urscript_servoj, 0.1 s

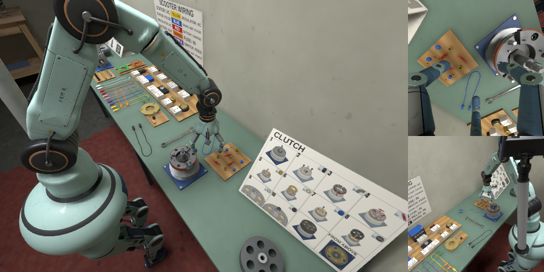R joints 17 24 111 4 40 -134, 423 -133 142, -1 1 -100, -40 92 2, 95, tips 0 -60 147, 46 27 147, -46 27 146. Torso joints 289. Base. Camera 109 -535 736, 41 55 -73, 79 -61 -2
servoj([0.3026, 0.4154, 1.9372, 0.0700, 0.6910, -2.3323])
rq_move(84)
set_thumb([0.000, -0.060, 0.147])
set_index([0.046, 0.027, 0.147])
set_middle([-0.046, 0.027, 0.146])
set_torso([0.289])
set_base([0.000, 0.000, 0.0000])

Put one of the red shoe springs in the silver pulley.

servoj([0.2935, 0.5527, 1.7473, 0.0620, 0.7336, -2.0168])
rq_move(116)
set_thumb([0.000, -0.053, 0.147])
set_index([0.037, 0.021, 0.144])
set_middle([-0.036, 0.021, 0.144])
